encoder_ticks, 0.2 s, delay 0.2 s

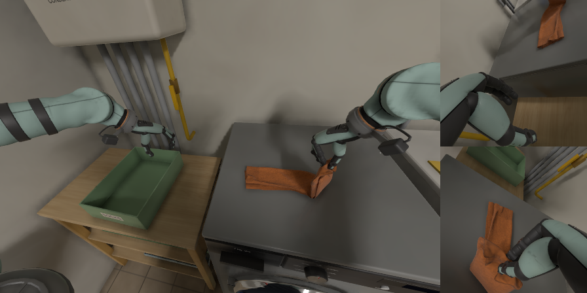R joints 119 55 -96 93 135 -61 0, 544 -61 993, -2 -17 -99, 33 93 -16, 1, tips 12 26 106, 15 39 104, 4 41 105. L joints 65 113 -56 112 135 -53 -7, 469 389 983, 1 0 -100, -83 56 -1, 52, tips 13 -7 104, 18 -71 105, 3 -72 105. Torso joints 177. Base. Head 24 28. Camera 189 38 1304, 69 35 -63, 39 -92 -8
3408,2679,952,3105,3584,1350,2053,1,12,26,106,15,39,104,4,41,105,2788,3336,1416,3326,3583,1450,1964,52,13,-7,104,18,-71,105,3,-72,105,177,0,0,2048,2317,2369

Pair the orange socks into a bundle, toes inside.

3378,2457,937,2898,3628,1265,1982,0,15,49,98,17,29,100,4,36,102,2788,3338,1416,3327,3584,1450,1964,51,13,-7,104,18,-71,105,3,-72,105,177,0,0,2048,2317,2369
